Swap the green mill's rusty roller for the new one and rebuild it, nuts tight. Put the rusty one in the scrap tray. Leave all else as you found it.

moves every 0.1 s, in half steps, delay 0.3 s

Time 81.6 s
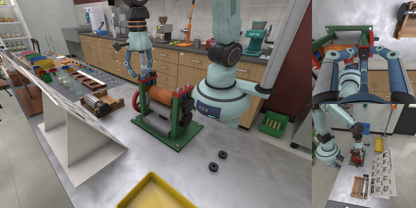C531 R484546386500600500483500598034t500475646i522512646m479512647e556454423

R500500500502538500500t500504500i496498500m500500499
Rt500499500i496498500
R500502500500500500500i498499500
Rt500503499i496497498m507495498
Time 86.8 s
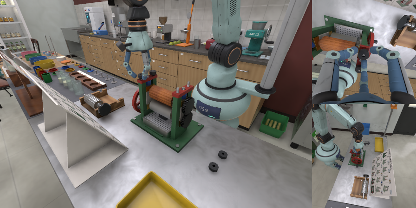C531 R484546386500600500460500592035t500475647i522512647m478513647e556454423

R500500500502588500500t500505500i495497500m505497500
R500502500502540500500t500501500i495497500m501499500
R500502500i495497500m501498499
Rt500504498i497498498m505495497
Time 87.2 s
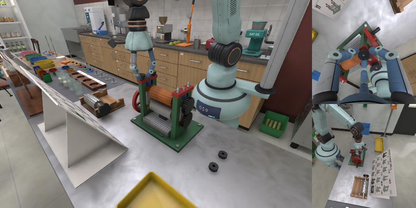C531 R484546386500600499547500588027t500479647i519511647m481511647e556454423

Rt500509497i492495496m511492495
R500500500500468500500t500512495i489493493m514491493
R500500500498420500500t500510496i491495495m511492495
R500500500498390500500i491494495m511493495
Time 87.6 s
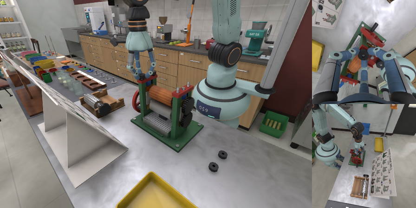C531 R484546386500600500562500578024t500479647i516509647m482511647e556454423

R500500500498384500500i491493495m512493494
R500500500500382500500t500511495i490492494m513492493
R500500500500380500500t500512495i489491494m515491493
R502500500498382500500i488491493
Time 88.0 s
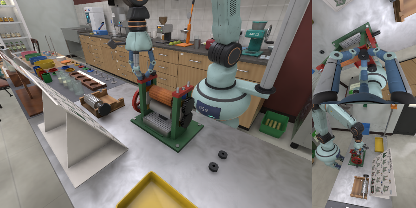C531 R484546386500600500506500600023t500480647i515510646m483510647e556454423

R502500500498382500500m515491493
R500500500498382500500
R500500500500382500500m514491493
R502500502500380500500
